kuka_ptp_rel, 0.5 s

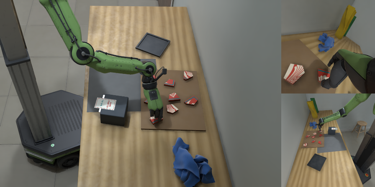R joints 7 40 63 -71 95, 391 -600 54, 6 -5 -100, -16 -99 4, 32, tips 15 14 125, 15 79 125, 6 44 75, -10 40 66. Torso joints 869. Base. Camera -98 -1324 1231, 31 56 -77, 91 -42 6

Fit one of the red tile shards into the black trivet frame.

PTP_REL {A1 -0.53, A2 -1.10, A3 -4.33, A4 8.54, A5 -4.86}
GRIP(32.8)
